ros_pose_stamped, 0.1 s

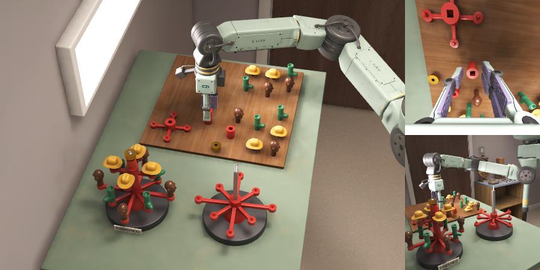R 789 -45 59, 0 0 -100, 23 -97 0, 40. Base. Camera 300 1208 1320, 26 -65 -71, -93 -36 -2
pose: {position: {x: 0.7895, y: -0.0445, z: 0.0595}, orientation: {x: 0.993, y: 0.116, z: 0.000, w: 0.000}}
gripper: {position: 0.0398}
base: {forward: 0.0000, left: 0.0000, turn_left: 0.000}

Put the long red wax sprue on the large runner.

pose: {position: {x: 0.7893, y: -0.0446, z: 0.0598}, orientation: {x: 0.993, y: 0.116, z: 0.000, w: 0.001}}
gripper: {position: 0.0000}
base: {forward: -0.0001, left: -0.0001, turn_left: 0.000}
